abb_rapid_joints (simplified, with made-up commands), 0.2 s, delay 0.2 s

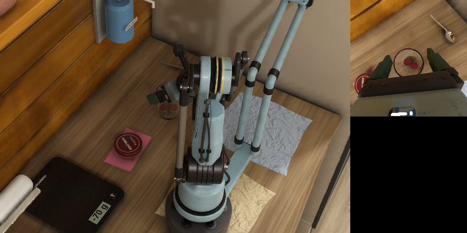R joints 61 5 152 28 60 134, 240 -262 74, 59 -25 -77, -39 -92 0, 94. Camera -280 694 1206, 30 -59 -75, -87 -50 4
MoveAbsJ [61.5,4.9,152.4,27.6,59.9,134.0], v10, fine, tool0;
g_MoveTo 93.5;

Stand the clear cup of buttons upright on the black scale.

MoveAbsJ [61.5,15.3,163.7,27.5,60.1,134.1], v300, fine, tool0;
g_MoveTo 94.0;
